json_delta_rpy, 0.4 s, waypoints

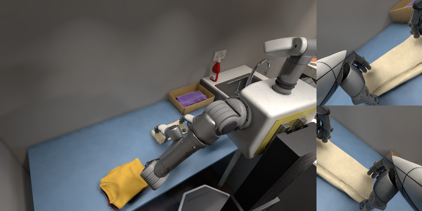R 496 75 48, 15 2 -99, 98 16 15, 72, tips 11 6 134, 25 95 135, 7 94 135, -11 96 132. L 470 265 48, 15 2 -99, -98 -16 -15, 73, tips 11 -6 134, 24 -95 136, 6 -95 136, -12 -96 131. Base. Camera -293 676 1081, 68 -32 -66, -38 -92 5

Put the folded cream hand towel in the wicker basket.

{"right": {"position": {"x": -1.7, "y": 0.7, "z": -0.7}, "rotation": {"roll": 0.1, "pitch": -0.4, "yaw": -0.3}, "grip": 0.59, "thumb": {"thumb_x": 0.8, "thumb_y": 7.5, "thumb_z": 0.0}, "index": {"index_x": 0.0, "index_y": -6.7, "index_z": 0.0}, "middle": {"middle_x": 0.0, "middle_y": -4.1, "middle_z": 0.0}, "ring": {"ring_x": 0.0, "ring_y": -4.9, "ring_z": 0.0}}, "left": {"position": {"x": -1.1, "y": -1.5, "z": -0.6}, "rotation": {"roll": 0.1, "pitch": -0.4, "yaw": -0.3}, "grip": 0.60, "thumb": {"thumb_x": 1.0, "thumb_y": -5.0, "thumb_z": 0.0}, "index": {"index_x": 0.5, "index_y": 3.4, "index_z": 0.0}, "middle": {"middle_x": 0.0, "middle_y": 5.9, "middle_z": 0.0}, "ring": {"ring_x": 0.0, "ring_y": 4.9, "ring_z": 0.0}}}
